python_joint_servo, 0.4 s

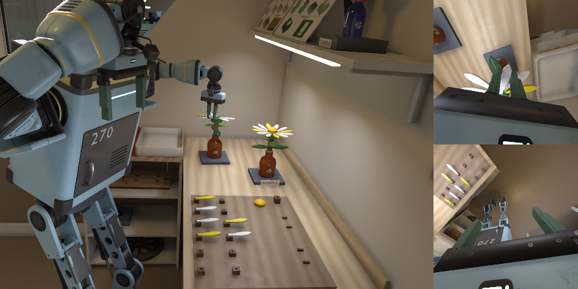R joints 128 46 -65 119 127 -116 85, 303 -206 519, 0 0 -100, 0 -100 0, 110. L joints 107 123 -91 105 89 -92 -108, 155 668 259, -1 -1 -100, -100 0 1, 19. Torso joints 485. Base. Camera 760 -807 733, -33 87 -36, 92 38 7
right.servo_j([2.241, 0.800, -1.135, 2.068, 2.224, -2.019, 1.488])
right.gripper.move(0.110)
left.servo_j([1.864, 2.146, -1.581, 1.840, 1.561, -1.603, -1.881])
left.gripper.move(0.019)
torso.move(0.485)
base.move(0.000, 0.000, 0.000)

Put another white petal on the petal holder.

left.servo_j([1.859, 2.145, -1.626, 1.838, 1.550, -1.555, -1.881])
left.gripper.move(0.009)
